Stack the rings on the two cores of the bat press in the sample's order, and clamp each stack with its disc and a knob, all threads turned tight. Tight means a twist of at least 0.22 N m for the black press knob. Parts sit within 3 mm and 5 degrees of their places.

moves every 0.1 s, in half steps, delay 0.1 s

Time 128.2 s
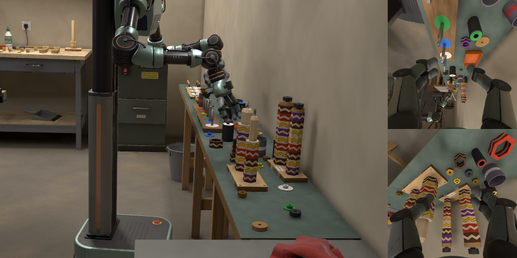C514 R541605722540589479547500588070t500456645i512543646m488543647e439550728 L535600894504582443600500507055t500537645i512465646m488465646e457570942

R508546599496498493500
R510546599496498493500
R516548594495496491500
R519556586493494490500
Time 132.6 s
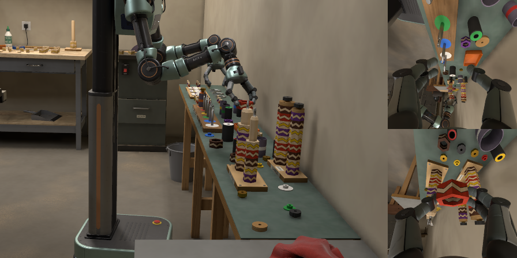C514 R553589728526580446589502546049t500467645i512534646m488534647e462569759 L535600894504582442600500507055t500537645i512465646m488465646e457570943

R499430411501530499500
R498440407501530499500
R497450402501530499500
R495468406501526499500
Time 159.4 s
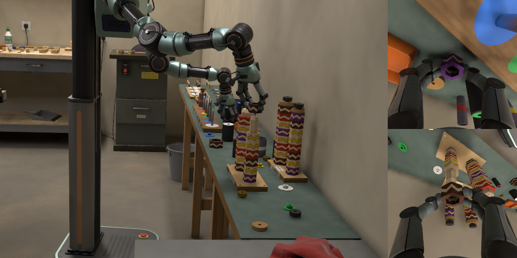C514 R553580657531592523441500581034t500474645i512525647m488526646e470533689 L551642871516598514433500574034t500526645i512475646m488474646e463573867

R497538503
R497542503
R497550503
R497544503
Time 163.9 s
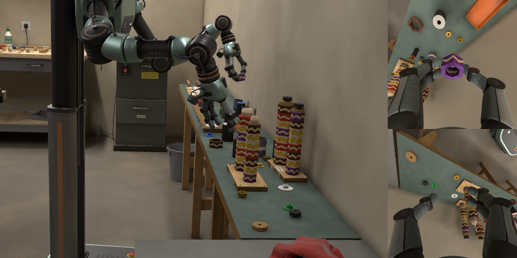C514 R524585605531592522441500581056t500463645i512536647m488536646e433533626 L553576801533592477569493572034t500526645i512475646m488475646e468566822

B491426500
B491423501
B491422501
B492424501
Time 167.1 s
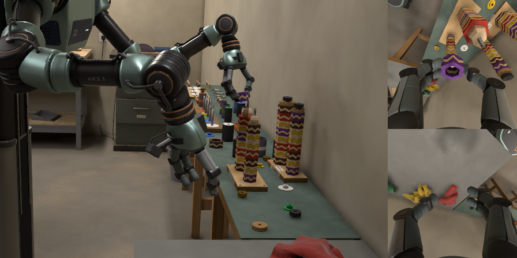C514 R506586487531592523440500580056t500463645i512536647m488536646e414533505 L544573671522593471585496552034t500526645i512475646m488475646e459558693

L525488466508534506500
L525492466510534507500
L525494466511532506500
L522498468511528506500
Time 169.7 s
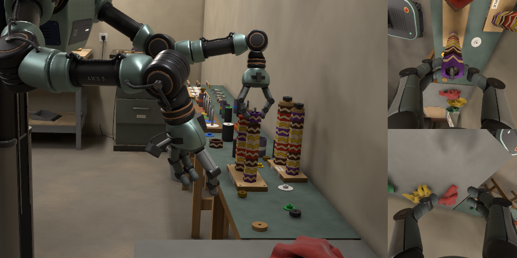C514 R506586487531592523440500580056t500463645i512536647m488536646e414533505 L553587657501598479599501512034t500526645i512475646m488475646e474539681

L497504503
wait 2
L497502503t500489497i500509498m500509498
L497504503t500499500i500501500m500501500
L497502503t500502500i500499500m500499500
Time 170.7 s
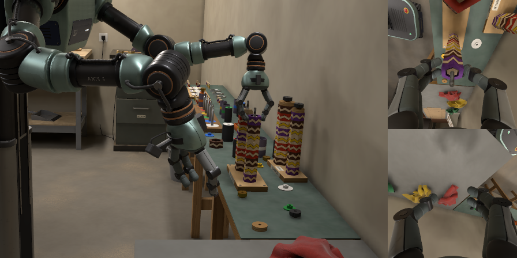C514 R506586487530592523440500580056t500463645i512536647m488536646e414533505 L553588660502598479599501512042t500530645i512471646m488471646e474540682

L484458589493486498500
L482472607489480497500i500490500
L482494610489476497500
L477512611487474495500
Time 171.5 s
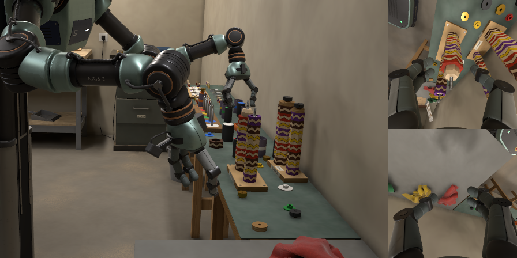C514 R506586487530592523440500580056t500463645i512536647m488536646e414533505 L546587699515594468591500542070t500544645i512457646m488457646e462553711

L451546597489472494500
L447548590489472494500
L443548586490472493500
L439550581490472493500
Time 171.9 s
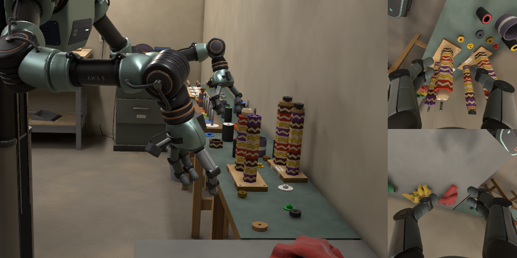C514 R506585487531592523440500580056t500463645i512536647m488536646e414533505 L536597718526590465580500560070t500544645i512457646m488457646e445558730

L435550580490472493500
L433550575493474493500
L429552574495476494500
L428554572495478494500
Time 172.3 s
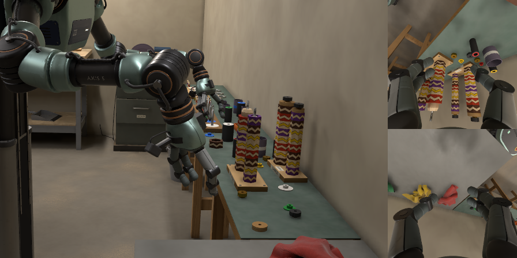C514 R506585487531592523440500580056t500463645i512536647m488536646e414533505 L524607735537587466567500574070t500544645i512457646m488457646e425556747

L428552569496478493500
L428552567496480493500
L425552567497482494500
L428552564499484496500
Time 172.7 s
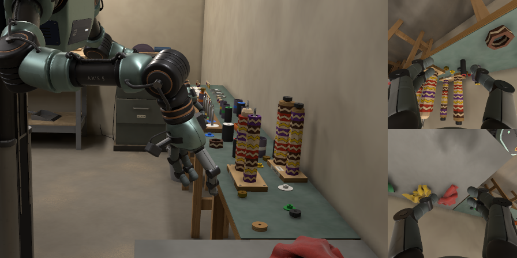C514 R506585487531592523440500580056t500463645i512536647m488536646e414533505 L511617748545584469556500583070t500544645i512457646m488457646e409547758

L436548557499486496500
L447538546497488497500
L458530537499492499500
L475516520500496500500
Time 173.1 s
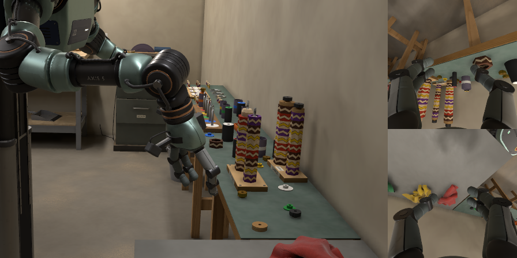C514 R506585487531592523440500580056t500463645i512536647m488536646e415533505 L498627760550582473547500588070t500544645i512457646m488457646e400541762

L490504507
hold
hold
hold
hold
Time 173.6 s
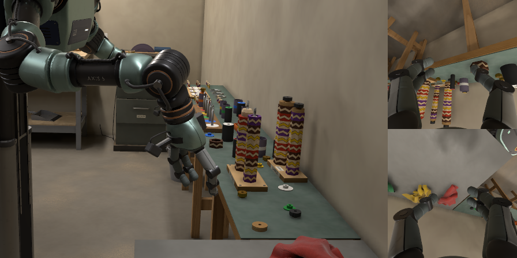C514 R506586487531592523440500580056t500463645i512536647m488536646e415533505 L495629762550582474546500589070t500544645i512457646m488457646e399540762

L499498499
L500498497
hold
hold
hold
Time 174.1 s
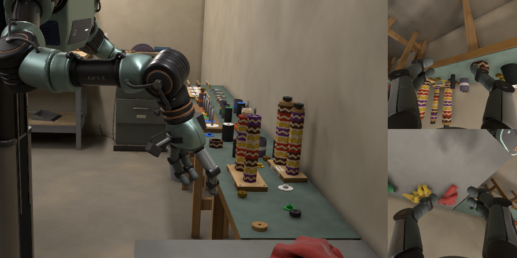C514 R506585487531592523440500580056t500463645i512536647m488536646e415533505 L496629762550582474546500589070t500544645i512457646m488457646e399541762

B504502500
B514507499
B529514498
L506504503500500500500 B542520497
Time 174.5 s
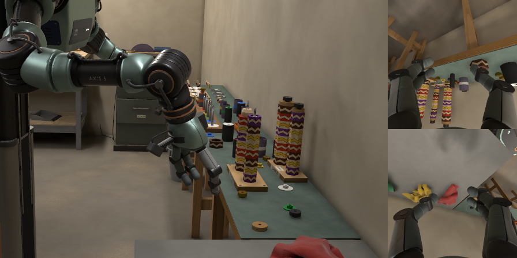C514 R507585488531592523441500580056t500463645i512536647m488536646e417533506 L498628763551582474546500589070t500544645i512457646m488457646e401541763

B550524497
B551524497
B547522498
B536517498
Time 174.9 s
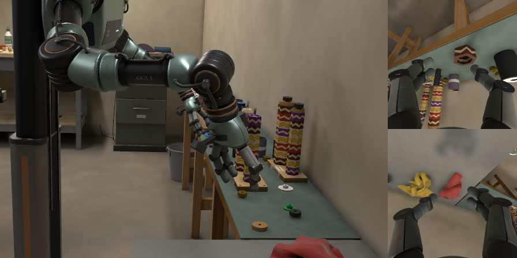C514 R526586495531593522441500581056t500463645i512536647m488536646e435533514 L519630770550582474546500589070t500544645i512457646m488457646e422541771

B521510499
hold
hold
hold
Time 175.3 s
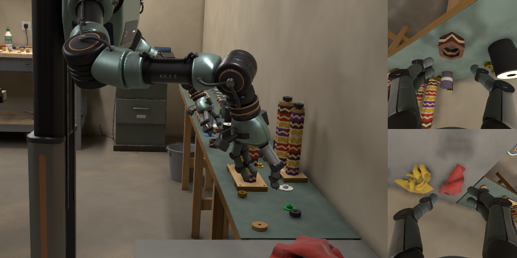C514 R537585499531593522442500581056t500463645i512536647m488536646e444532518 L530630774550582473547500588070t500544645i512457646m488457646e433540776

hold
hold
hold
hold
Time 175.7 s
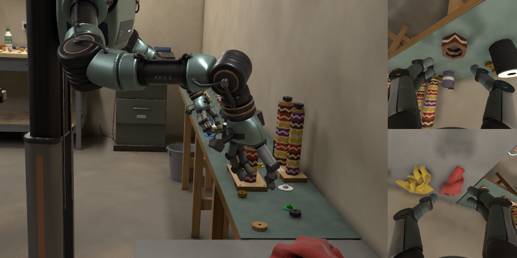C514 R536586499531592522441500581056t500463645i512536647m488536646e445533518 L529629774550582474547500588070t500544645i512457646m488457646e433541775

hold
hold
hold
R503512524499498501500 L496516501
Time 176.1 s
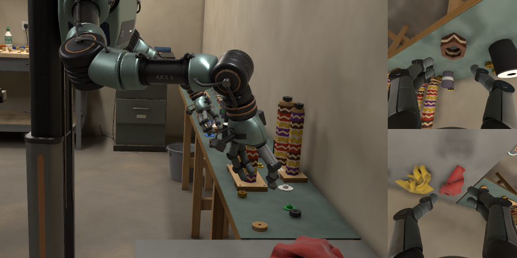C514 R536585499531592522442500581056t500463645i512536647m488536646e445533518 L529629774550582473547500588070t500544645i512457646m488457646e433541775

R512528551498496504500 L496536504
R517544577495494507500 L499552501499500499500
R518548587494492508500 L504552499
R519550594494492508500 L504542496
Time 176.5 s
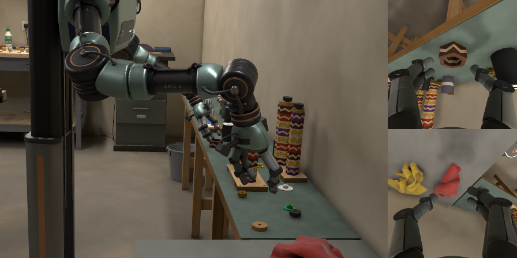C514 R538592510527594521439500579056t500462645i512536647m488536646e447539521 L529637774551582473547500588070t500544645i512457646m488457646e434547771

R519552597493490510500 L504528496
R518554595491488511500 L501514499
R518554595490488512500
R516550594490488512500 L499500501
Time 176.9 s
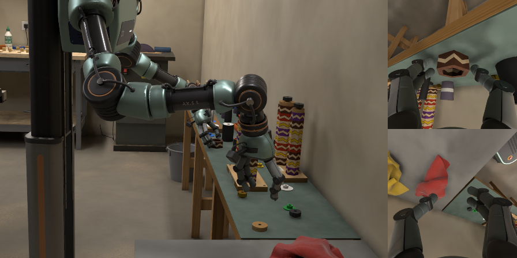C514 R543604530518597518433499574056t500462645i512536647m488536646e453553534 L530643773551582473547500588070t500544645i512457646m488457646e437553766

R516550597488488511500
R516554597488488511500
R516556594488488511500
R515558593488490508500
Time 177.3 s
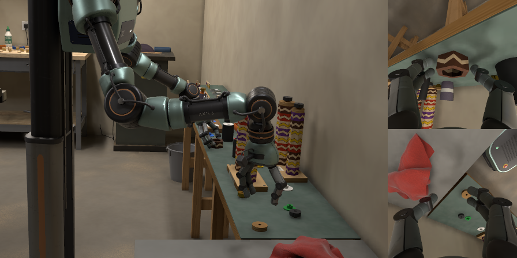C514 R547615549509599511427499568056t500462645i512536647m488536646e462563553 L530643774551582473547500588070t500544645i512457646m488457646e437553766

R514560591488490508500
R512566584488490508500
R511572574488492505500
R507574551490494504500 Li500500501
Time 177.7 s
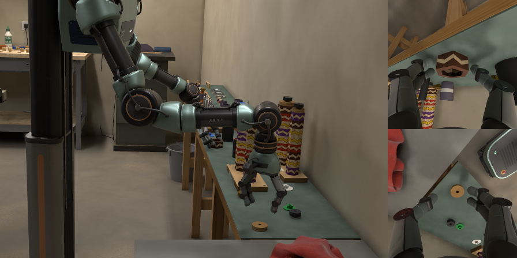C514 R550628567502600504422499563056t500462645i512536647m488536646e469567573 L530643774551582473547500588070t500544645i512456646m488457646e437553766

R503572530494496503500 L497498497
R501558507
R499542499
R497522497499500499500
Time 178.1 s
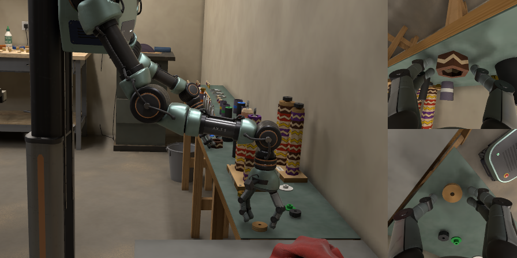C514 R551642573500600500421500561056t500462645i512536647m488536646e474566581 L530643774551582473547500588070t500544645i512457647m488457646e437553766

hold
R499500499500500500500
Li500499500
hold
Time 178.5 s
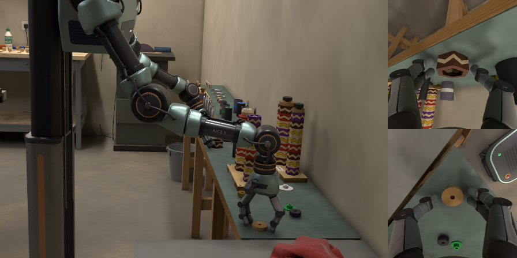C514 R551644573500600499421500561056t500462645i512536647m488536646e474566581 L530643774551582473547500588070t500544645i512457647m488457646e437553766

Rt500504500i500496500m500496500 Lt500496500i500504500m500504500
Rt500512500i500488500m500488500 Lt500488500i500512500m500512500
R500500497t500512500 L500500500t500488500m500512500
Rt500511500i500488500m500489500 Lt500490500i500512500m500510500
R501500499t500507498i500494499m500495499 Lt500494499i500505499m500504499
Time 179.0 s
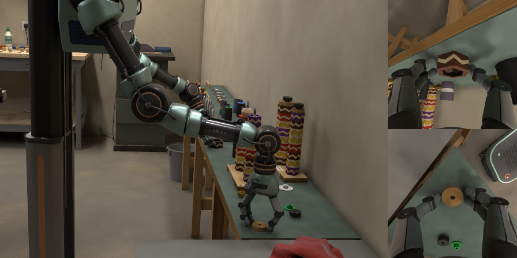C514 R551644573500600500421500561041t500471646i512529647m488529647e474566581 L530643773551582473547501588055t500536646i512463647m488465647e437553766

Rt500515495i500488497m500488497 Lt500485497i500511498m500512498
Rt500523490i500482494m500482494 Lt500475492i500518495m500520495
Rt500519493i500485495m500485495 Lt500474492i500520496m500522495
Rt500516495i500486496m500487496 L500496500t500473491i500522495m500524494
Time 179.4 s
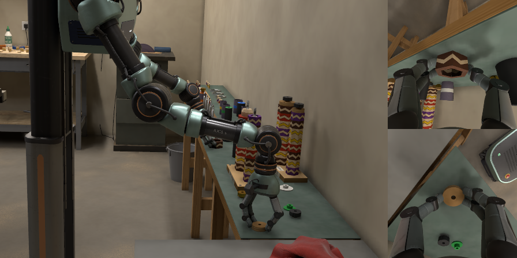C514 R551644573500600500421500561031t500476645i512525646m488524646e475565581 L530643773551582473547501588050t500533645i512465646m488466646e437553766

Rt500513496i500488497m500490497 L499478501t500474492i500521496
L501454499t500475492m500523494
Rt500513496m500490498 L505424487501500501500i500519496m500522495
L510408472t500476493
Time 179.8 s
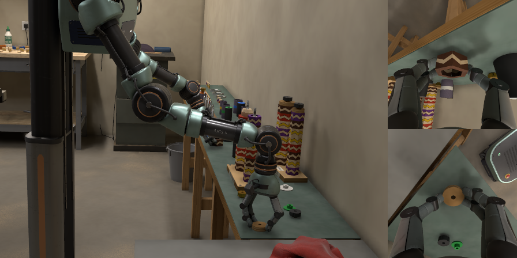C514 R552644573500600499421500561031t500476645i512525646m488524646e475566581 L530639774551582473547500588049t500532645i512466646m488466646e435550768

Ri500489497 L518406448500502503500t500477493i500518496m500521495
L524418432
L528424422500502503500
L527428418
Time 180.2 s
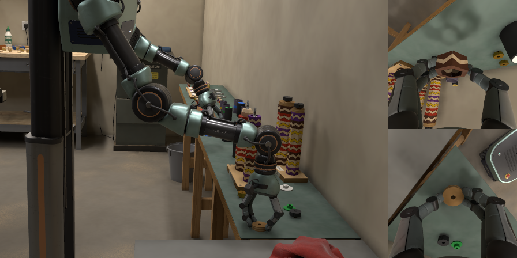C514 R551644573500600500421500561031t500476645i512525646m488524646e475566581 L534621765549583473547501588049t500533645i512466647m488466646e434537777

L526428416499500501500
L524428417
Rt500512497m500491498 L522426417499500501500
L522426417
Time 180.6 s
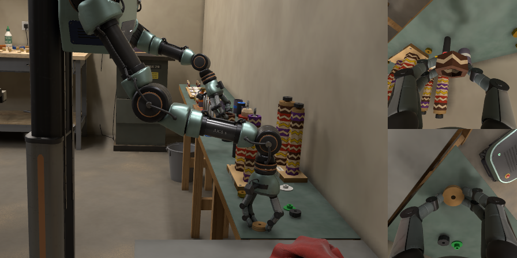C514 R551644573500600500421500561031t500476645i512525646m488524646e475566581 L539607748548584473548501588049t500533645i512466647m488466646e437535779

L519424417
Ri500490498 L516424417500498500500
L514424418
Rt500511497m500492498 L514424416499498499500
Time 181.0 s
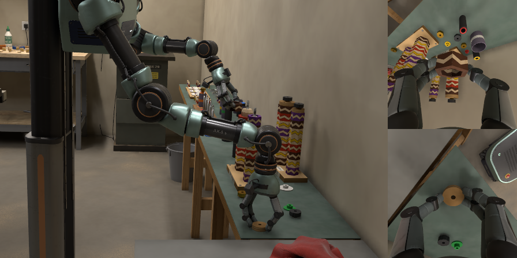C514 R552644573500600500421500561032t500475645i512525646m488524646e475566581 L543592731547584473547502588049t500533645i512466647m488466646e441543774

Ri500491498 L513430414499498499500
L512434410499498499500
Rt500510497m500493498 L511446408500498497500
L509460410500496497500
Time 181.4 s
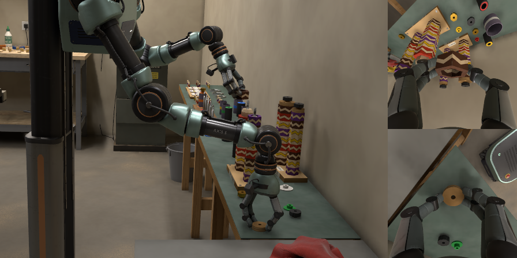C514 R551644573500600499421500561032t500475645i512525646m488524646e475566581 L547577713549583473546502589049t500533645i512466647m488466646e451560756

L508478411501496499500
Rt500512496i500490497m500491497 L509490413501496499500
Rt500514496i500489497m500490497 L509498424500498497500
Rt500515495i500488497m500489497 L505502444500498497500
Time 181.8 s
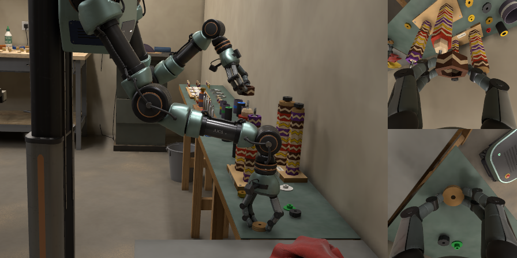C514 R552644573500600500421500561032t500475645i512525646m488524646e475566581 L549572695551583475543501590049t500533645i512466647m488466646e459574720

L501504469
hold
hold
hold
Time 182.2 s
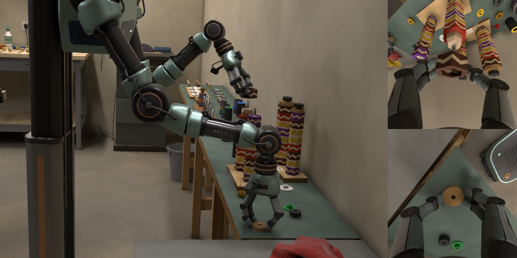C514 R552644573500600500421500561031t500476645i512525646m488524646e475566581 L550572687552582475543500590049t500533645i512466647m488466646e458575703

hold
hold
L499520501
L499544501497502500500
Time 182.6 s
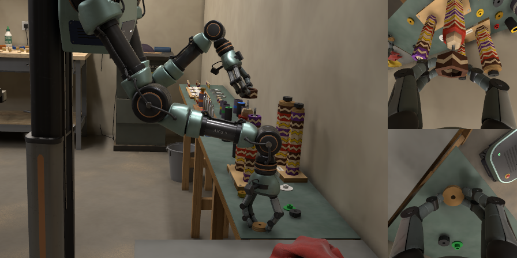C514 R552644573500600500421500561031t500476645i512525646m488524646e475566581 L550572687552582475543500590049t500533645i512466647m488466646e458575703

L499552501
L499546501
Rt500512497i500490498m500492498 L499538501
Rt500510497i500491498m500493498 L497532500
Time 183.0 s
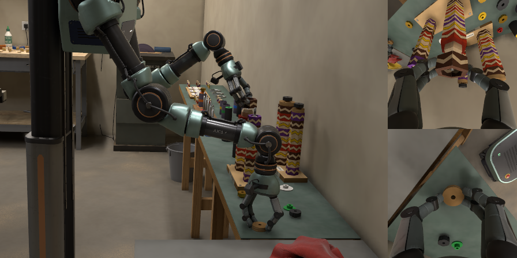C514 R551644573500600500421500561031t500476645i512525646m488524646e475566581 L550582687551582474543501590049t500533645i512466647m488466646e453577706

Rt500512497i500490498m500492498 L497530500
Rt500514495i500489497m500490497 L497524500
Rt500510497i500492498m500493498 L497516500
hold
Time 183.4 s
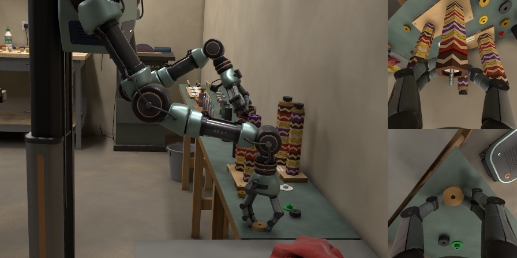C514 R551644573500600500421500561032t500475645i512525646m488524646e475566581 L550589688551582474543501590049t500533645i512466647m488466646e449577706

hold
R497472500501498499500 L499502499t500483496i500513498m500516497
R493442498501496499500t500511497i500491498 L500504500t500494499i500505499m500505499
R482414489503490494500 L499502499t500501500i500499500m500499500
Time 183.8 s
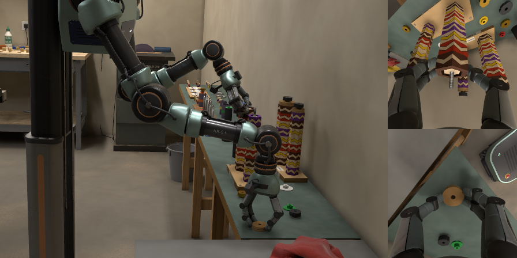C514 R551643573500600500421500561032t500475645i512525646m488524646e474566581 L550589687552582474543501590049t500533645i512466647m488466646e449577706

R465406483506484492500m500492498 L497498500t500502500i500498500m500498500
R449404474509480492500t500513496i500489497m500491498 L490492504t500503500i500497500m500497500
R439410469507478493500t500514495m500490497 L483484508t500504500i500496500m500496500
R432414465505476493500t500515495i500488496m500489497 L471474513t500511500i500490500m500490500
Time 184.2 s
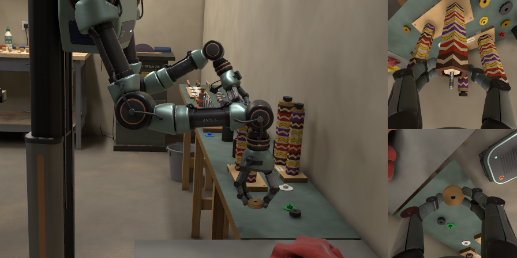C514 R545625570505600504415502553032t500475645i512525646m488524646e463571575 L550589688551582474544501590055t500536645i512464647m488464646e449577707

R428414463503474494500 L463470518t500509500i500493500m500492500
R428418463502472496500 L462474524
R431418463500470497500 L469484531m500498500
R432420465497472500500 L474496543i500499500
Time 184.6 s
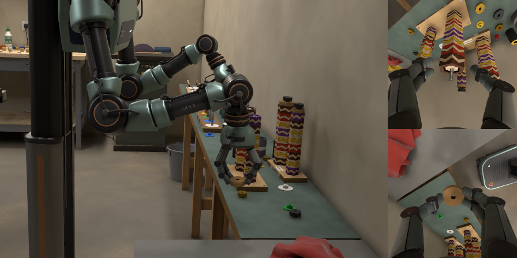C514 R531607563509599507407506537031t500476645i512525646m488524646e449570559 L543584691552582474543501590071t500545645i512456647m488456646e445577714

R432416468496472501500 L478504556
R433414472494472505500 L479506557
R436412475493472507500 L484508550
R439414475493476507500 L486508541
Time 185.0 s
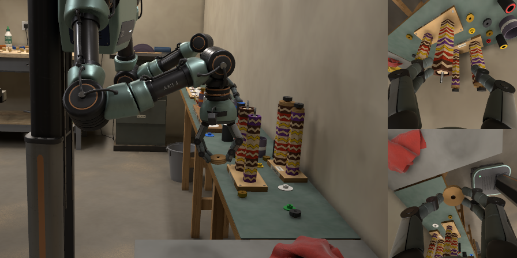C514 R519593557508600506402507519031t500476645i512525646m488524646e440559537 L539584700551582474543501590072t500545645i512456647m488455646e441572737

R446420477493480507500 L490506531
R455434481494486508500 L494502517
R467450487495490507500
R482472495498494504500t500513496i500489497m500491497
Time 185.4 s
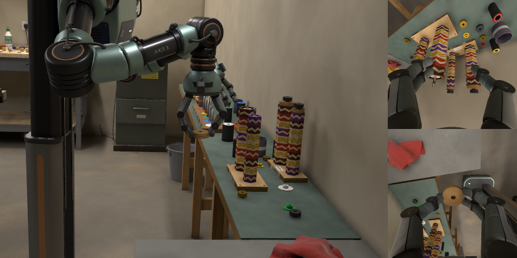C514 R506574552502600500400502501031t500476645i512525646m488524646e436534518 L537586708551582474543501590072t500545645i512456647m488455646e438565752

R493488498t500510497i500491498m500493498
hold
Rm500492498
Rt500511497
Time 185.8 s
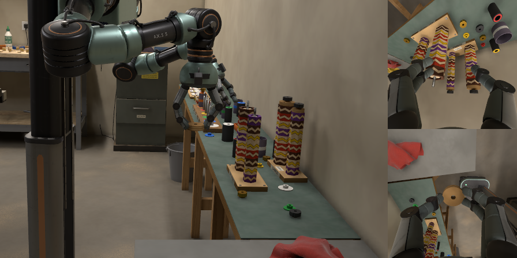C514 R504571551500600500400500499032t500476645i512525646m488524646e435526514 L537586708551582474543501590072t500545645i512456647m488455646e438565752

hold
R497500500
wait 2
R497498500
hold
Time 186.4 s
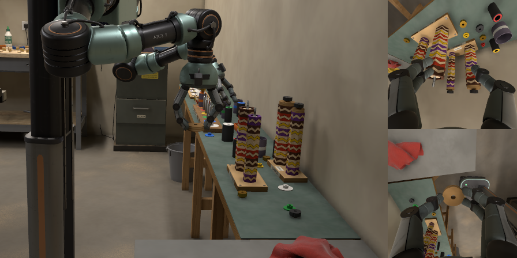C514 R504571551500600500400500499032t500475645i512525646m488524646e435526514 L537586708551582474543501590072t500545645i512456647m488455646e438565752

R497498500
B501503502
B504510507
B509521515
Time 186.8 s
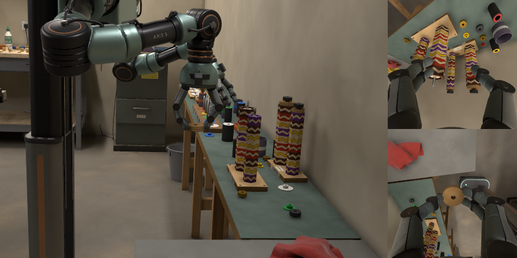C514 R504571551500600500400500499032t500475645i512525646m488524646e435526514 L537586708551582474543501590072t500545645i512456647m488455646e438565752

B514533524
B517544532
L502504514 B520552538
B522558542
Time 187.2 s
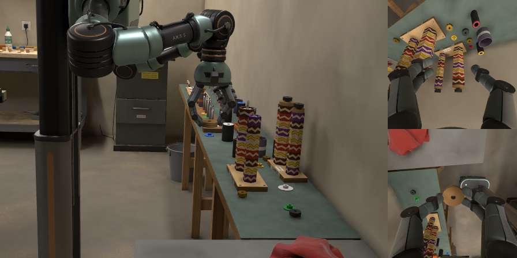C514 R515571567500600500400500492032t500475645i512525646m488524646e450526528 L538585726553582478537501593073t500545645i512456647m488455646e437564766

B524563546
B524564547
B523563546
B522560544
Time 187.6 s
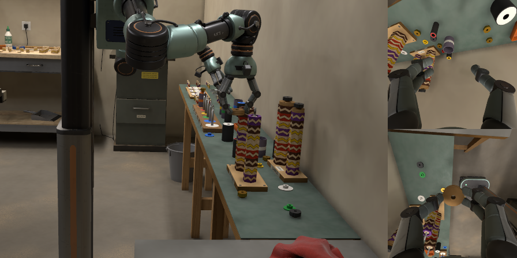C514 R536571607500600500402500480032t500475645i512525646m488524646e475526557 L538586767555582484525501597073t500545645i512456647m488455646e432564792

B521556541
B519549536
B516540530
R497500494 B511528521
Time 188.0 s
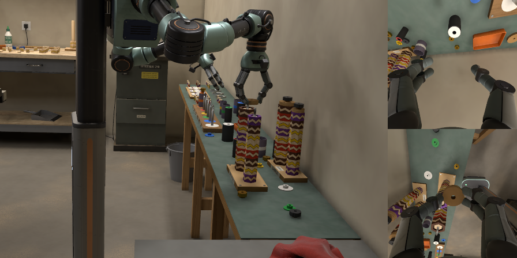C514 R550571645500600499405500468032t500475645i512525646m488524646e495525588 L533586804557582491514502599073t500545645i512456647m488455646e424564816

B507518514
hold
hold
hold
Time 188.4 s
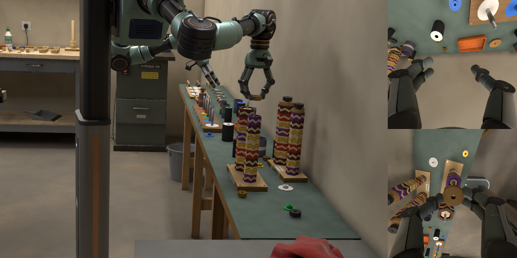C514 R554571660500600499407500464032t500475645i512525646m488524646e502525600 L529586818557582493509502600073t500545645i512456647m488455646e421565824

hold
hold
hold
hold
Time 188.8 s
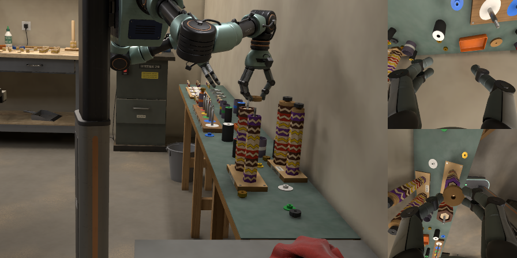C514 R553571657500600500407500464032t500475645i512525646m488524646e502525599 L530586816557582494509501600073t500545645i512456647m488455646e421565824

hold
hold
hold
R499500499
